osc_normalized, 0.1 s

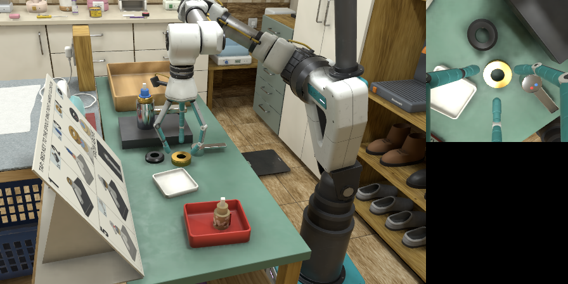R 487 -24 50, 0 0 -100, -93 -37 0, 63, tips 0 -38 199, 33 19 199, -33 19 199. Base. Camera 597 908 585, -18 -86 -48, -98 18 5

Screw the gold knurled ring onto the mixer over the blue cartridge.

[0.001, 0.001, -0.065, 0.000, 0.000, 0.000, 0.28, 0.000, 0.000, 0.000, 0.000, 0.000, 0.000, 0.000, 0.000, 0.000, 0.000, 0.000, 0.000]
